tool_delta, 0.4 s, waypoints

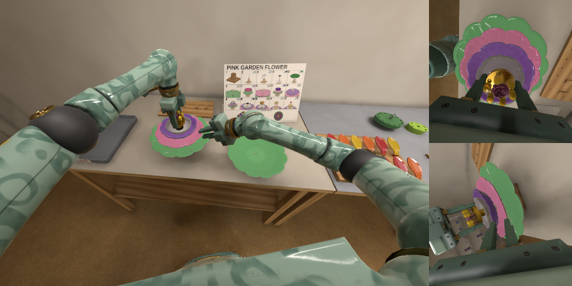R -42 403 399, -78 52 34, 48 85 -22, 18. L -152 381 455, 1 100 0, 9 0 100, 57. Base. Camera 550, 0 76 65, 100 0 0

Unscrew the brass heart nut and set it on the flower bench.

R500500500 L500501501500500480491 B500500500
